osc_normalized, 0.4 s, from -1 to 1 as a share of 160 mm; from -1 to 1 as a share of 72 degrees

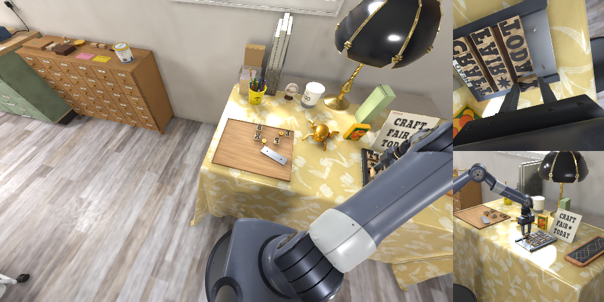R 525 -388 68, 1 0 -100, -99 12 -1, 41. Base. Camera 10 171 751, 54 15 -83, 26 -96 0

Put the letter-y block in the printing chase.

[-0.007, 0.002, -0.058, 0.000, 0.000, 0.000, 0.36, 0.000, 0.000, 0.000]
